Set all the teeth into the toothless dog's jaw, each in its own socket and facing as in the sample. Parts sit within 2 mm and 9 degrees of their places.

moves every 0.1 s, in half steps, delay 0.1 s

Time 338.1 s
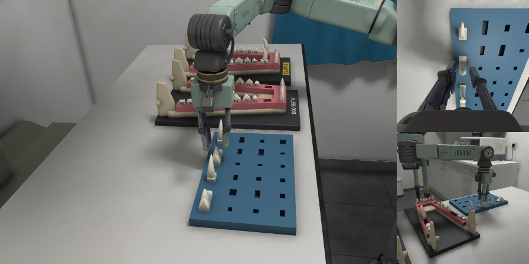C531 R504617431500600500598500481030e549555509

R500530500
R500518500
R500510500500500500485
hold
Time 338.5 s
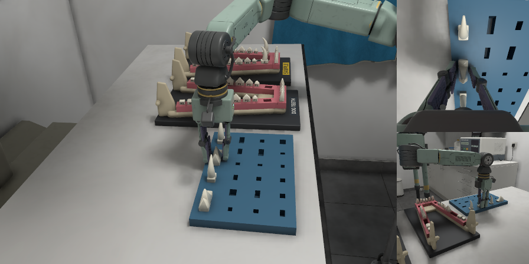C531 R503623431500600500598500481030e549557509

hold
hold
hold
hold
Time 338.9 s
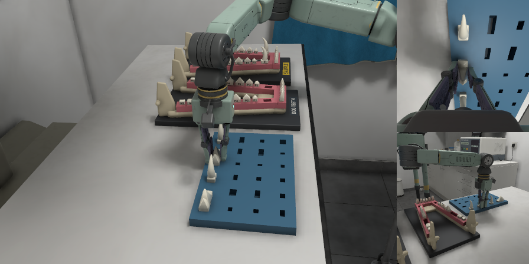C531 R503623431500600500598500481020e549557509

R500490500500500500494
R500474500
R500450500
R500426500
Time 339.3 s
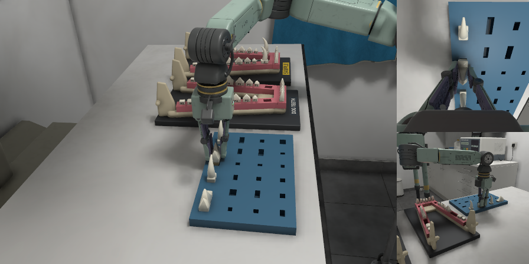C531 R503618431500600500598500481019e549555509

R501412518500492500500
R502416552500476500500
R500432588500460500500
R501458610500450498500
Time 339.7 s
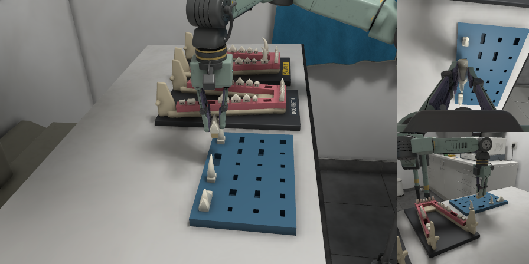C531 R504601441499600500600501497019e555548516

R501476622500444498500
R503486626502440500500
R503490630502438500500
R503494630502438500500
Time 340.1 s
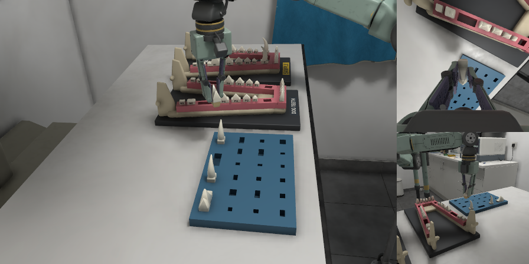C531 R504597467499600500593501538019e566550532

R503496626500440498500
R501500628500440500500e560504554
R501502626502440500500e562498549
R503506628502440500500e558508544
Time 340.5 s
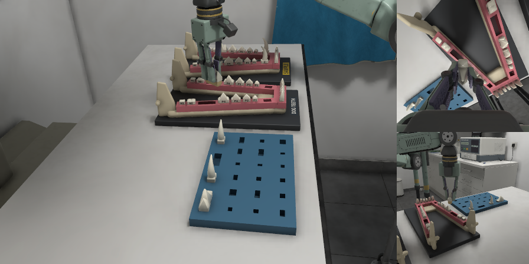C531 R505597493500600500569500573019e578552544

R503510622502442500500
R502514602500450500500
R501518578502462500500
R500520554502474500500
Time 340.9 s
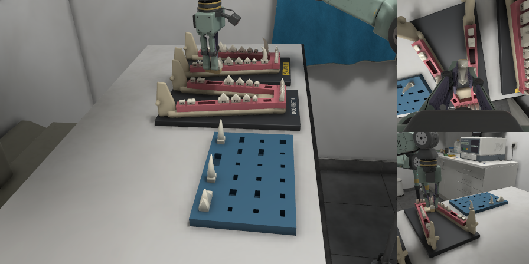C531 R505600516500600500539500592019e587557551

R499516528502486500500
R500508512
R500502502500498500500
hold
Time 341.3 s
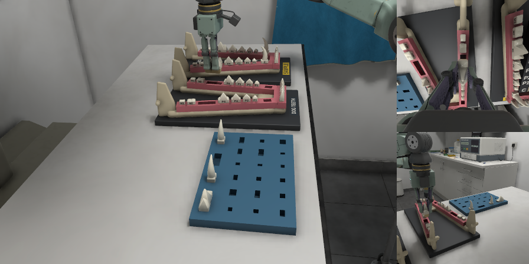C531 R505602519500600500532500595019e588558552

R500500500
hold
R502510500
R502530500
R502544500500502500500
R500544500
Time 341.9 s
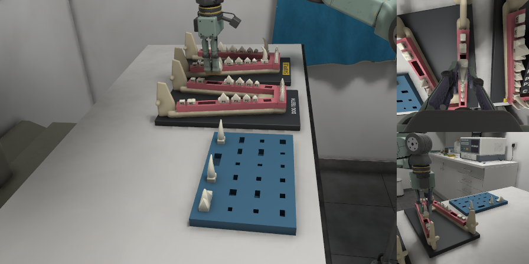C531 R506606520500600500532500595019e589561552

R500532500
R500524500
R500518500
R500514500
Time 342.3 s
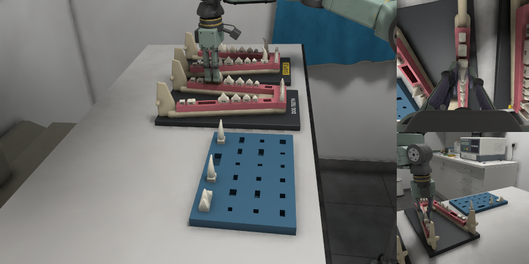C531 R506612520500600500533500594019e589564553

R500508500
hold
hold
R500500500500500500510
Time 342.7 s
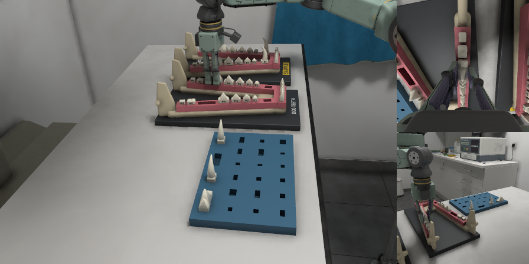C531 R506614520500600500533500594019e589564553

hold
hold
hold
R500496500
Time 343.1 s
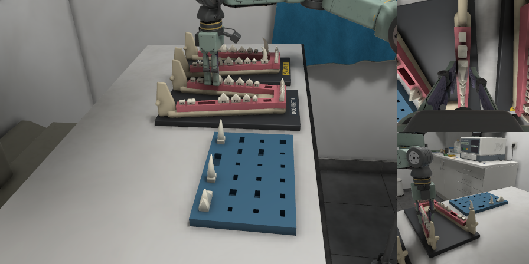C531 R506614520500600500533500594030e589564553

R500476500
R500450500
R500422494500502500500
R499408480500506500500e497426482
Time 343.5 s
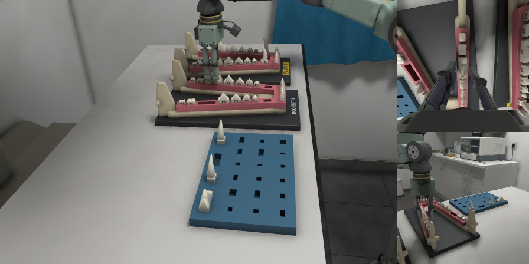C531 R506605519500600500534500594030e589559552

R497432436500520500500e481426471
R492468394500534500500e462450462
R489494369500542500500
R489502365500544500500
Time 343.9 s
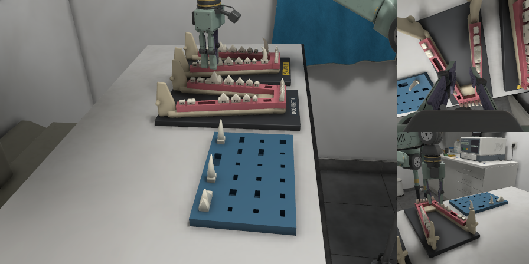C531 R504595500500600500552500585030e582548545

R491504366500544500500e436494449
R492508362498546500500e432498443
R490510363498546500500e435498437
R489510365498546500500e437490427
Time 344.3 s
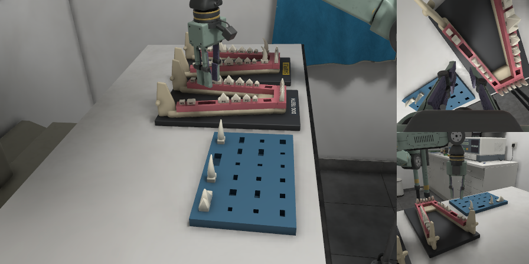C531 R502597472500600500577500564030e568546533

R491512368500544500500
R491514368500544500500
R489516369498544502500
R489516367498544502500
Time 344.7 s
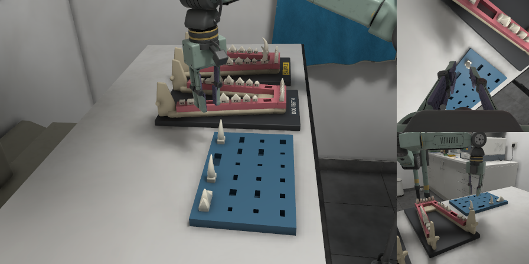C531 R500600444500600501593499537030e556544515

R491518370500542502500
R491522368500544500500
R489526365498544500500
R489528371498542502500
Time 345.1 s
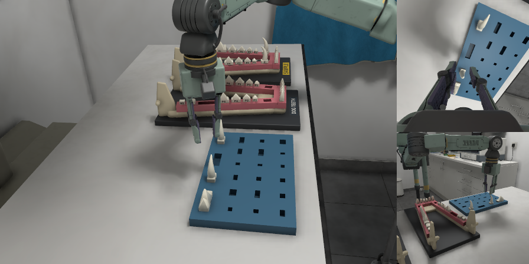C531 R498604416501600501600499506030e546545492

R493530388500538502500
R494530408500532502500
R495532436498522502500
R496530462498512502500
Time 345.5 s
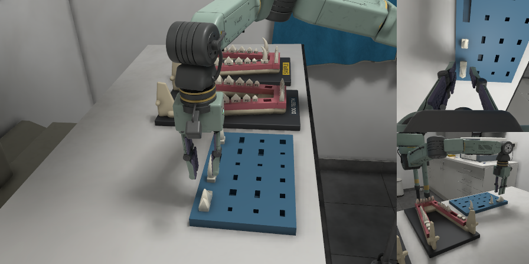C531 R497610396500600501599500483030e543549474

R497518486
R498506496500502500500
hold
R500500500
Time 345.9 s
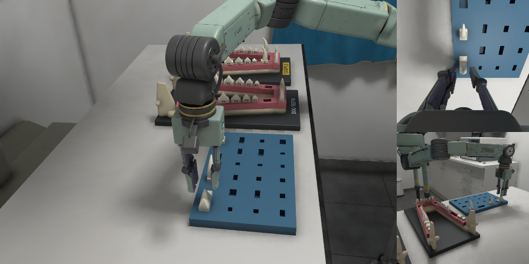C531 R496613394500600500598500481030e543551472

R500504500
R500522500
R502542500
R502546500
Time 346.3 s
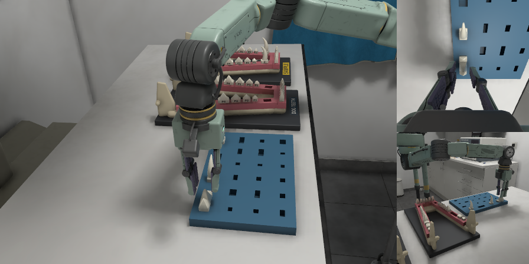C531 R497617394500600500598500481030e542553472

R500538500
R500524500
R500512500500500500485
R500504500
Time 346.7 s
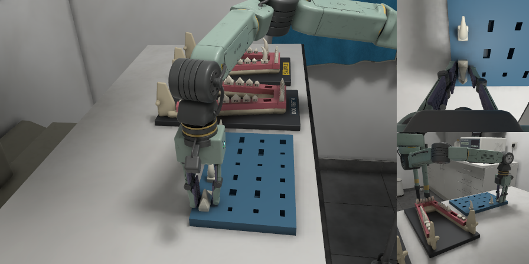C531 R497623394500600500598500481029e541555472

hold
hold
hold
hold
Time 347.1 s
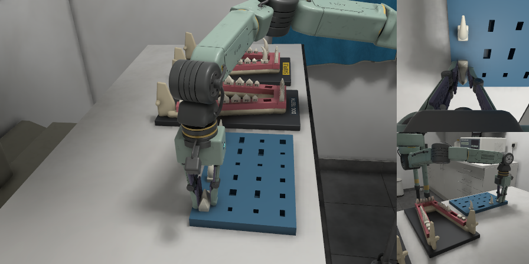C531 R497623394500600501598500481020e541555472

R500496500498500500494
R500482500
R500462500
R500434500
R500416506502498500500
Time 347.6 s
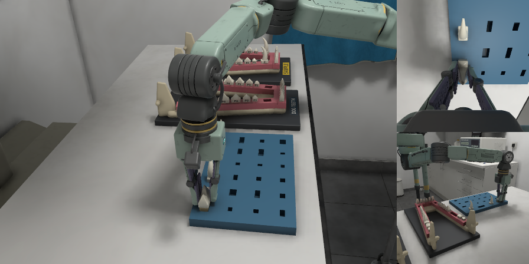C531 R497618394500600499598500481019e542552473

R500412538502480500500
R503424576500460500500
R501446610500442500500
R501468626500434498500
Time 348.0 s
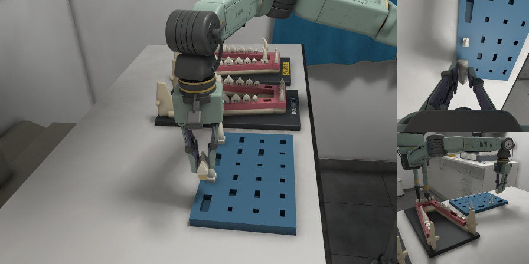C531 R497601404499600500600501499019e545544484

R503482634500430498500
R502488636500428498500
R502494636502426498500
R503496634502428498500
